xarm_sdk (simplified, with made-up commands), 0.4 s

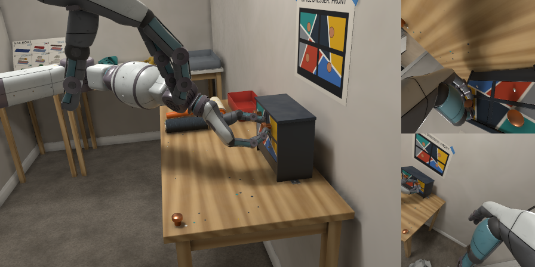R 687 -249 414, 0 0 -100, 100 0 0, 119, tips 21 -14 152, 30 130 154, 6 130 155. L 994 217 155, 100 1 0, 0 65 76, 17, tips 22 -38 153, 34 -76 154, 9 -76 154. Base. Camera 749 -716 536, 7 92 -38, 99 -10 -7
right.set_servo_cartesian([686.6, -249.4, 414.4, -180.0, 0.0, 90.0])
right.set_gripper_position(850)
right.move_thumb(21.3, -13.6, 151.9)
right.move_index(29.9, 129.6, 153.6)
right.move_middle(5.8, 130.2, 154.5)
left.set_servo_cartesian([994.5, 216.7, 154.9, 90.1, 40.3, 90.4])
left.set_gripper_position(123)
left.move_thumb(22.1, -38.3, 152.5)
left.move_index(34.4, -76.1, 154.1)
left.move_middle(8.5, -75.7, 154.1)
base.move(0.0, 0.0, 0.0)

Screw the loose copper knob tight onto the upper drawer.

right.set_servo_cartesian([687.2, -249.3, 414.0, -179.9, 0.0, 90.0])
right.move_thumb(21.2, -13.5, 151.9)
left.set_servo_cartesian([994.6, 216.4, 154.0, 90.3, 61.7, 90.5])
left.set_gripper_position(150)
left.move_thumb(22.1, -35.9, 152.7)
left.move_index(34.7, -78.8, 154.3)
left.move_middle(8.6, -78.5, 154.3)
base.move(0.1, 0.1, 0.0)
